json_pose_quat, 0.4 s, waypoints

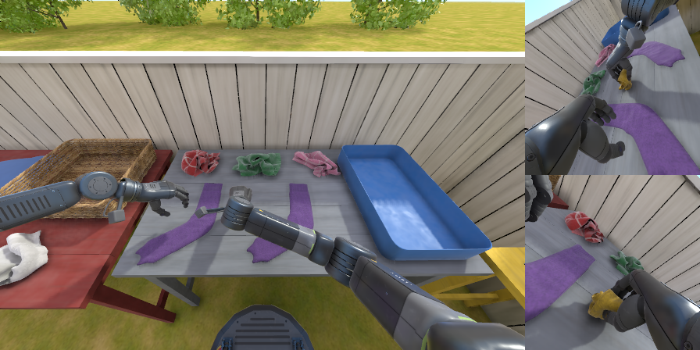R 486 96 825, 21 3 -98, 97 8 21, 13, tips 15 29 124, 21 58 126, 4 58 126, -12 51 122, -28 53 109. L 431 296 882, 6 -7 -100, -58 81 -9, 45, tips 15 -17 124, 21 -76 125, 4 -77 126, -12 -77 121, -28 -80 109. Base. Head 0 43. Camera 94 3 1386, 70 0 -71, 0 -100 0
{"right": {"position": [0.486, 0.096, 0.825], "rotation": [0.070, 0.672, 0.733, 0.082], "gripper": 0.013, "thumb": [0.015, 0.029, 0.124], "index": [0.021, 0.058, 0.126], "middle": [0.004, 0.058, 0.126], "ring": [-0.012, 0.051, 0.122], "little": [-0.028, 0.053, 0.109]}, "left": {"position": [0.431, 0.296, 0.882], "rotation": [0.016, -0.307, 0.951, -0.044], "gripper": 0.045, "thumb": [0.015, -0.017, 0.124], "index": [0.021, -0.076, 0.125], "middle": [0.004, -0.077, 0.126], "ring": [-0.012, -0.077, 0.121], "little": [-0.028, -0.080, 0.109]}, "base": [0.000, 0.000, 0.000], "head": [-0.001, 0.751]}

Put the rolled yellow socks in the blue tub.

{"right": {"position": [0.498, 0.043, 0.916], "rotation": [0.096, 0.689, 0.712, 0.098], "gripper": 0.000, "thumb": [0.015, 0.032, 0.124], "index": [0.021, 0.056, 0.125], "middle": [0.004, 0.057, 0.125], "little": [-0.027, 0.053, 0.109]}}
